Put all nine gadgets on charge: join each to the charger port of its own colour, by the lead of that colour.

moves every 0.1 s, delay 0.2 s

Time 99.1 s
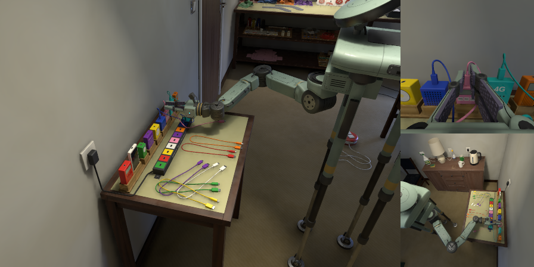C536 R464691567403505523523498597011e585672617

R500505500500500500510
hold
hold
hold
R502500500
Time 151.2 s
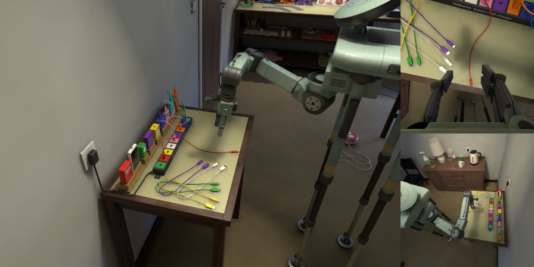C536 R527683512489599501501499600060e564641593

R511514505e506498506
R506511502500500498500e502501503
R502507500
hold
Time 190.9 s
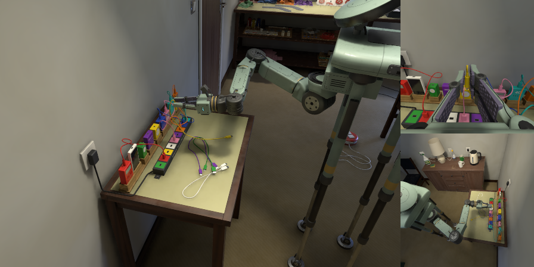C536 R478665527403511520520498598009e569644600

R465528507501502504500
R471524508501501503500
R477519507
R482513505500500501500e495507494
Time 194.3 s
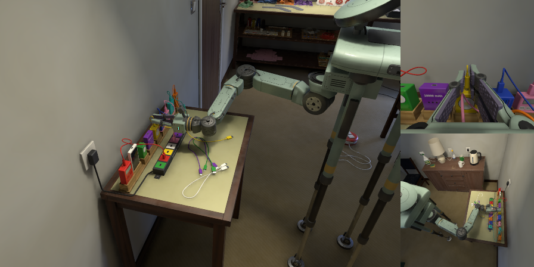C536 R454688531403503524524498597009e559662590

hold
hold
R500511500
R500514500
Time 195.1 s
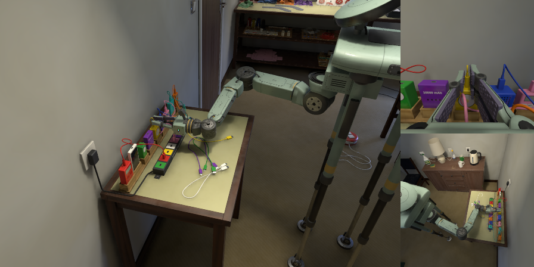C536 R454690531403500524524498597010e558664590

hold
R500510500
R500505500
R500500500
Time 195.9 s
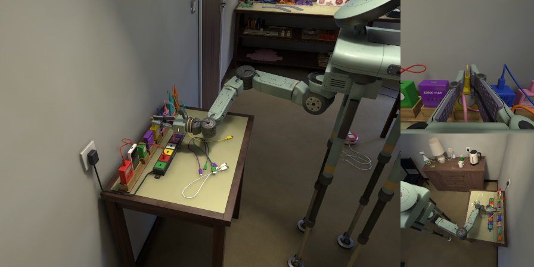C536 R454689531403503524523498597009e559662590

hold
R500502500
R500505500500500500510
R500504500500500500509
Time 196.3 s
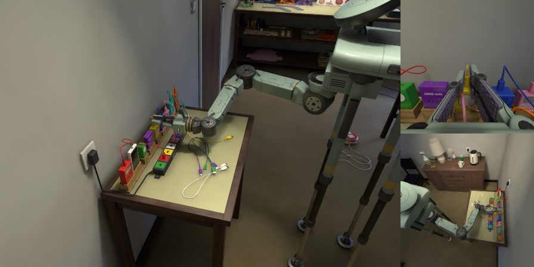C536 R454689531403503524524498597009e559661590

hold
hold
R502500500
R511498497
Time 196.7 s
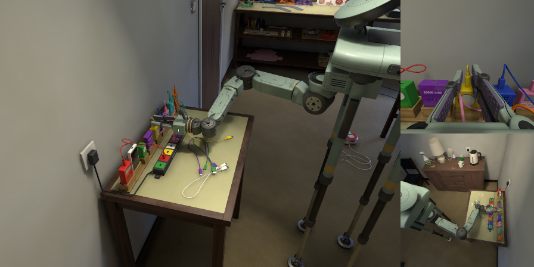C536 R454690531403503524524498597019e559662590

R521494494
R531488492
R537484490
R537481491
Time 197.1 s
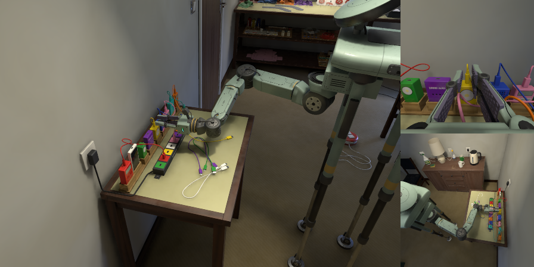C536 R460688530403503523523498597019e559661592

R535479491
R529481492e503486502
R523485494
R517489495
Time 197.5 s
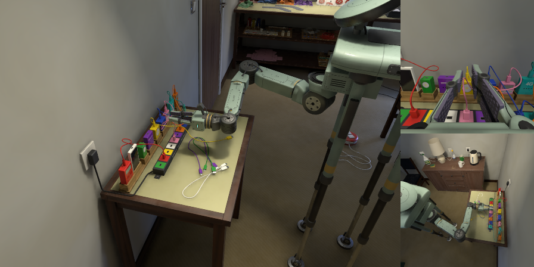C536 R476680526403503523523498597019e562657595

R510493497
R505496498
hold
hold
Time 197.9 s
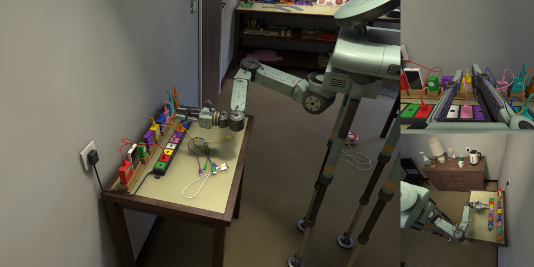C536 R483676524403503523523498597019e563654595

hold
R505502501501498496525
R511505502502496492500
R515507504502495488500
R517508504502494485500
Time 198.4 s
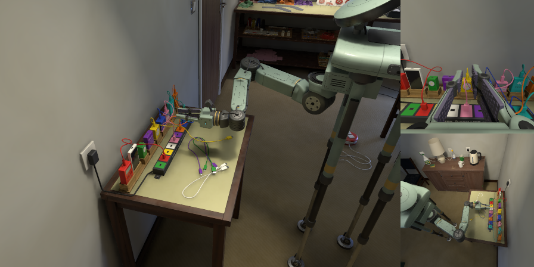C536 R484676524403505523522497597019e564653596

R518508504503494484500
R518508504503494484500
R518508504502493483500
R517508504502493484500
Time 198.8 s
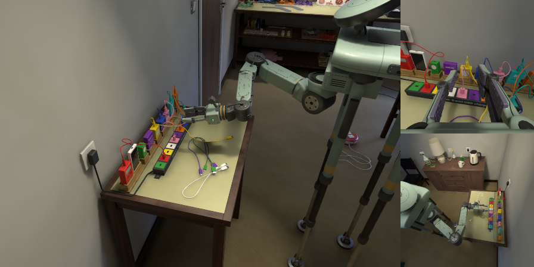C536 R491679526404524515513489599044e571648603

R517507504503493484500
R516507503503493483500
R516507503503493483500
R516508504503493484500
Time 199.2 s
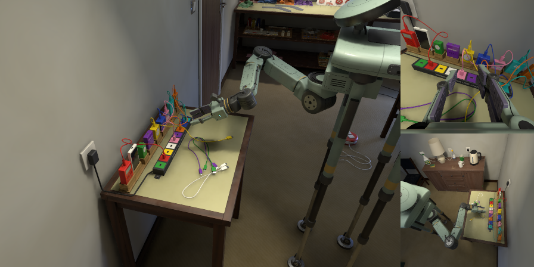C536 R499683528412547507499483599044e579643609

R516508504503493484500
R516507504503494483500
R516506503502494483500
R516507504502493484500
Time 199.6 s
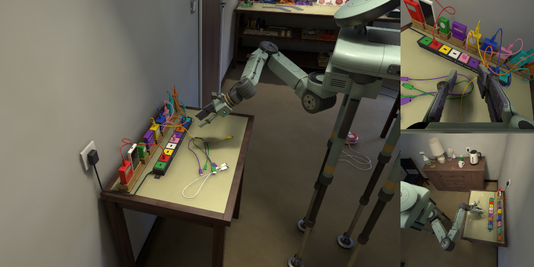C536 R506686530426567501484480597044e585639612

R516507504503493484500
R517507504503493483500
R517507503503493483500e499496498
R517507504503494483500
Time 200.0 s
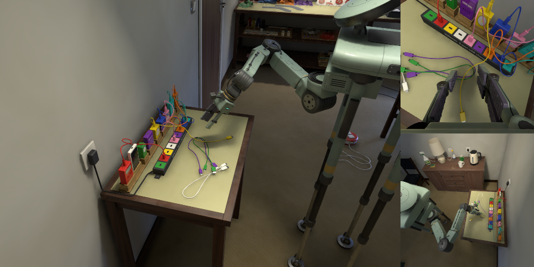C536 R513689532445583498469482593044e587637613

R517507504503494483500
R518508504503493484500
R518510505503493484500
R518510505503493484500
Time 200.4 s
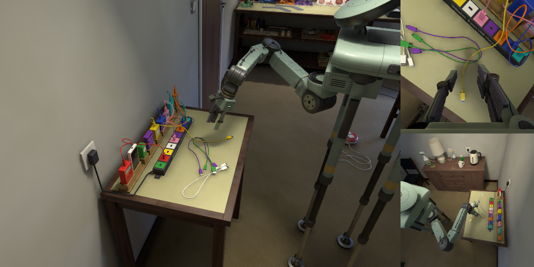C536 R521692533468595498456487589044e586636612

R516511504503494485500e492501495
R514514505503495486500
R512515505502496489500
R510516504501497493500
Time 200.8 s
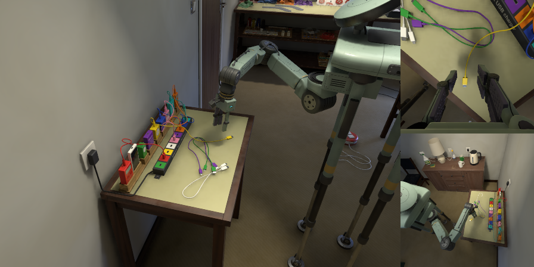C536 R529696536492600500444495583044e583637611

R506514503
R504511502
R502506501
hold
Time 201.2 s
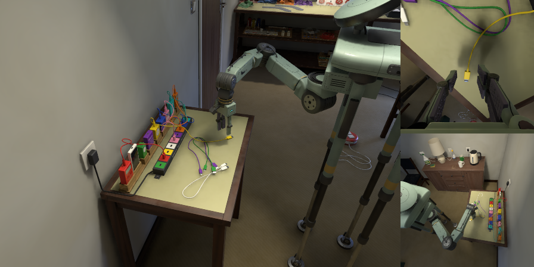C536 R533703537503600502440500580044e581641611

hold
R502508503500505499483e503499502
R505516506500509499500
R504520505500510500500
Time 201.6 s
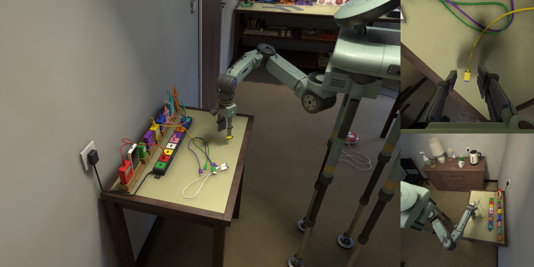C536 R534705538503600502440500580044e582642611

R503520504500509500500
R502517502
R500513500
R500507499
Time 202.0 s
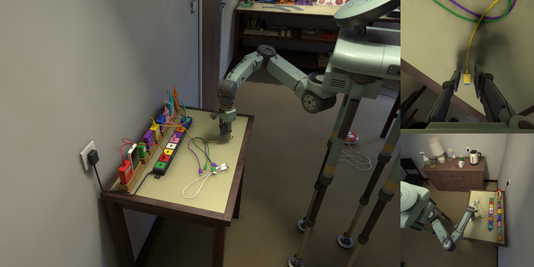C536 R535713540504600502452500588027e583644613

Re500496499
R500503500500500500473
hold
hold
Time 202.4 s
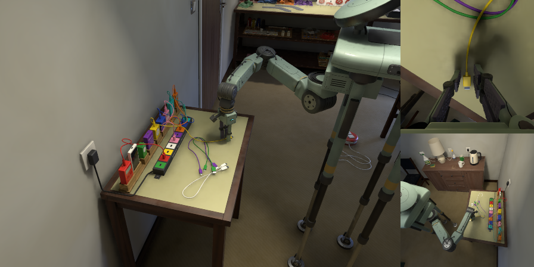C536 R535715540504600502453500588027e583645613

hold
hold
hold
hold
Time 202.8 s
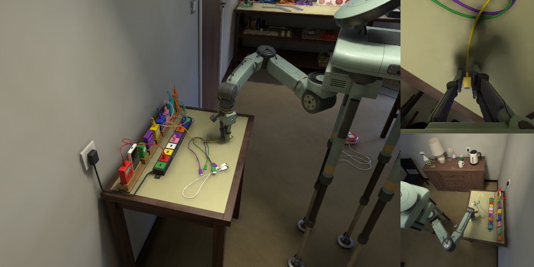C536 R535716540503600503453499588016e583645613

hold
R500491498499501502500
R498479497499502505500
R493472494499504510500
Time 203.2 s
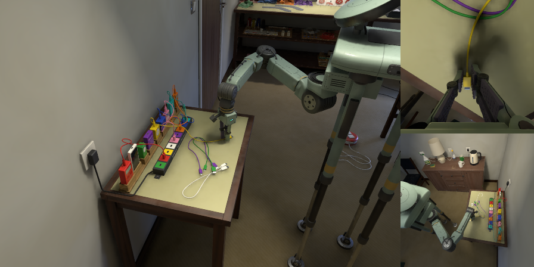C536 R535716540503600503453499588016e583645613

R487470490498505515500
R482476485498506517500e504485498
R478483481498506517500e497486493
R477488479498506517500
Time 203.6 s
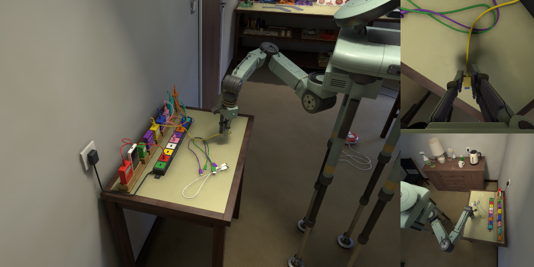C536 R532705537488599500459495591016e586640614

R476490480498506518500
R477490480498506519500e488499491
R478490481498506518500e484511493
R478491481498507517500e481511490
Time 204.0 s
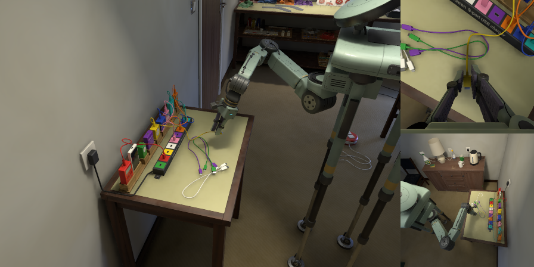C536 R522699529463593500470488595016e583635610

R477492481498507518500
R478491482498506518500
R479490482498506518500
R479491482498506518500
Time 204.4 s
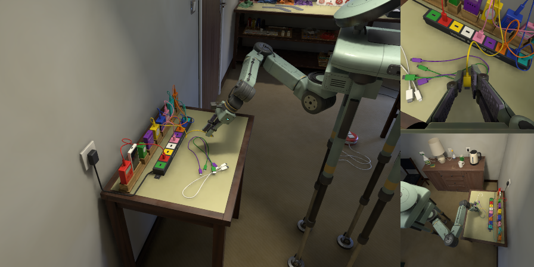C536 R512695520440580502483485597016e576638605

R479491481498506518500
R478491481498507518500
R478491482498507518500
R477492482499506518500
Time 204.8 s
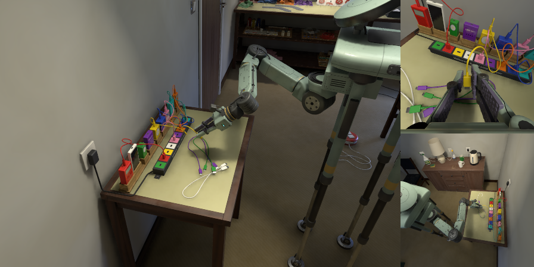C536 R503690511421561506496486599016e567638596

R475494483499506518500
R473500487498506517500
R471507492498506517500
R471514499498506517500
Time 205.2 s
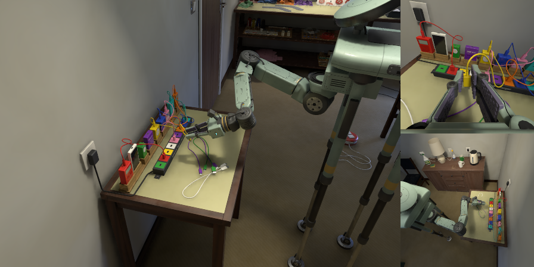C536 R493687503408537513510490599016e557641582

R474520504498506516500e487522480
R477521506499505512500
R479519506500503508500
R484516506
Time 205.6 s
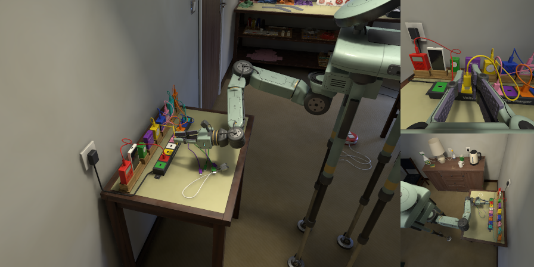C536 R480692502403514521521498598016e551650572

R489512505
R492507503
R495504501
R498503500
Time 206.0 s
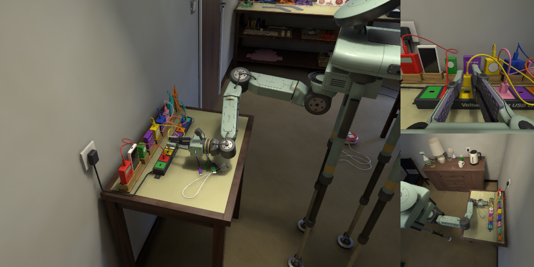C536 R473699504403507523523500597016e549656569

hold
hold
R499500500
hold
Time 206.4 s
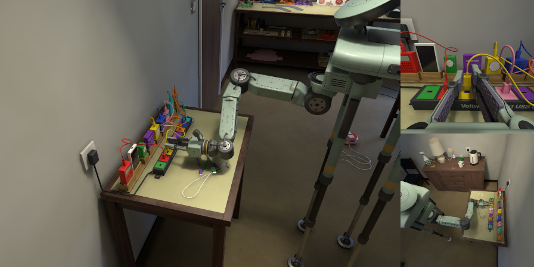C536 R471700504403507523523500597016e549657569

R500500500
hold
R500503500
R500506500500500501500
R500506500
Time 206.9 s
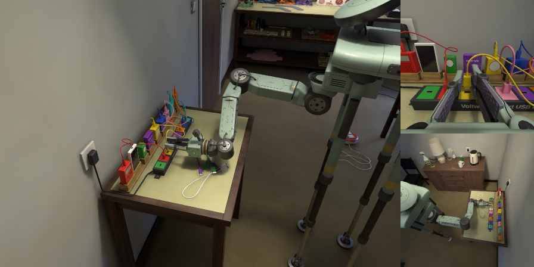C536 R471700504403507523523500597016e549657569

R500506500
R500506500
R500506500
R500507500
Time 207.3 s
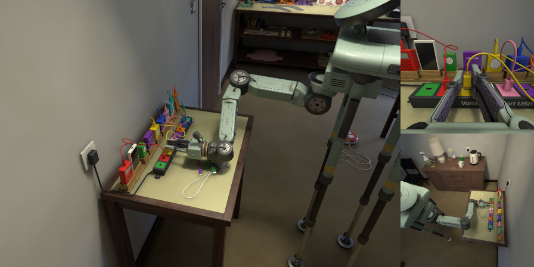C536 R471703504403506523523500597016e549659568

R500508500
R500508500
hold
hold
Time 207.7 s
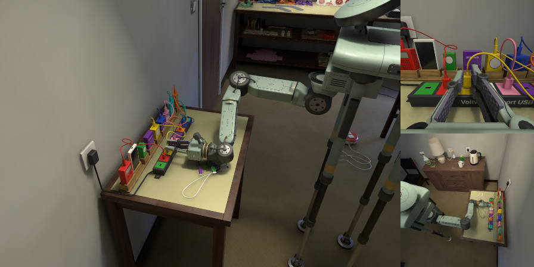C536 R471704504403505524524500597016e548660568

R500510500
R500513500
R500515500
R499514500
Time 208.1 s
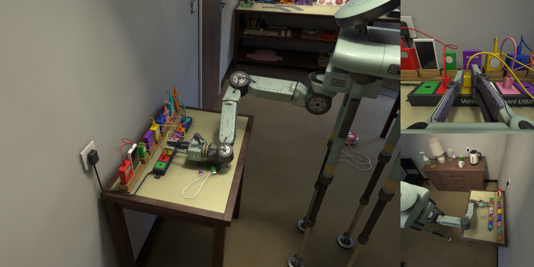C536 R471705504403504524524500597016e548660568

R499514500
hold
hold
R500510500
R500505500
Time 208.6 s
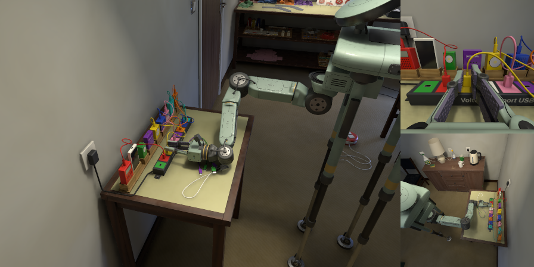C536 R472705504403503524524500597016e548662567

R500502500
R500499500
hold
R501499500
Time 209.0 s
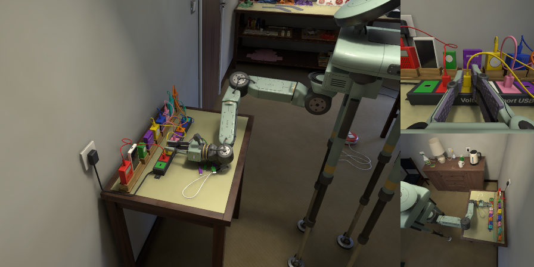C536 R471705504403505524524500597016e548661568

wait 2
R501500500
R501501500500500500510
R501501500500500500509
hold
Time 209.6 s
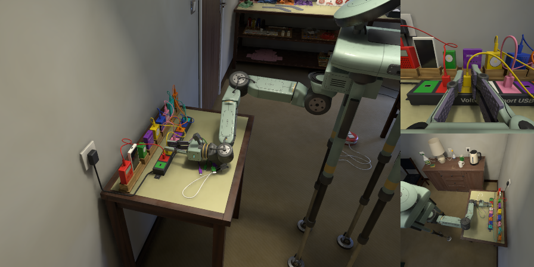C536 R471705504403506523523500597016e548660568

hold
R502499500
R511493497e500493499
R520487494499500499519e501489501
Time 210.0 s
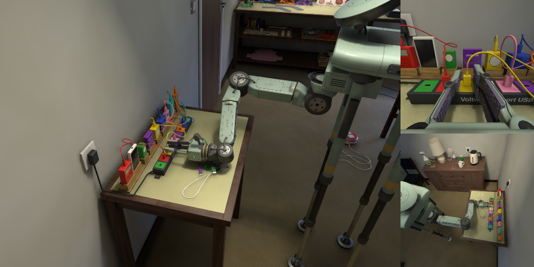C536 R472705504403506523523500597025e548661568

R524482493497502497500e501489500
R523480495495505495500
R517482496491507492500
R511488497488509490500
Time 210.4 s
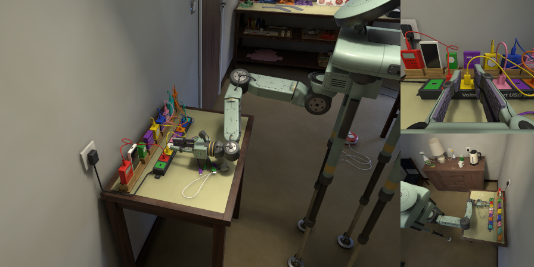C536 R479700502403508524524501597031e549657569

R509492498488510489500
R509494498488509489500
R509494498488509489500
R509495498488510489500e498499494
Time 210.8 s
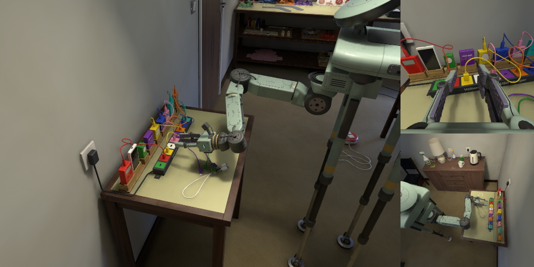C536 R485694501409526533537511592044e549657568

R509495498488510490500e499485493
R510495498488509490500e501478496
R510495498488509489500e502477496
R509496497488509489500e502478495
